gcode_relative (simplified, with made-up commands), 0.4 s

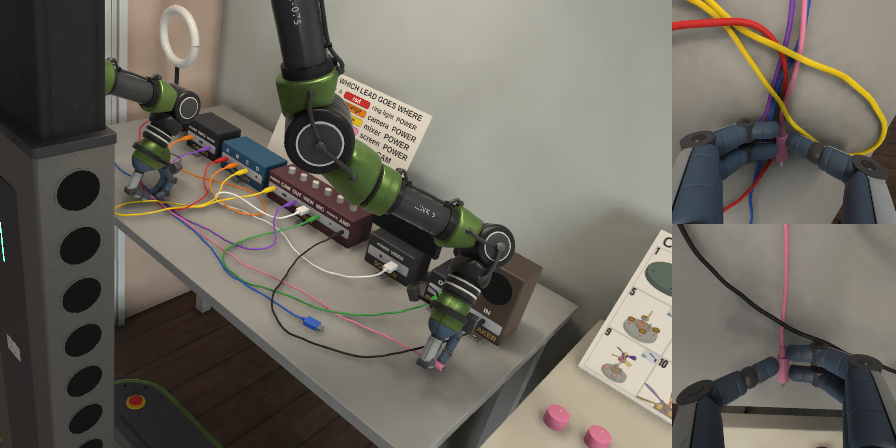R 307 -528 19, 0 0 -100, 99 14 0, 6, tips 0 -13 128, 12 10 130, -12 11 130. L 228 212 0, 1 0 -100, -99 -11 -1, 6, tips 0 10 128, 12 -12 128, -12 -13 129. Base. Camera -494 -842 742, 70 51 -50, 66 -73 18

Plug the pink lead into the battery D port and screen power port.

T1 G91 G1 X0.0 Y0.0 Z0.0 A0.0 B0.0 C0.0 S0.0
T2 G91 G1 X0.2 Y0.1 Z4.8 A0.0 B0.0 C0.0 S0.0
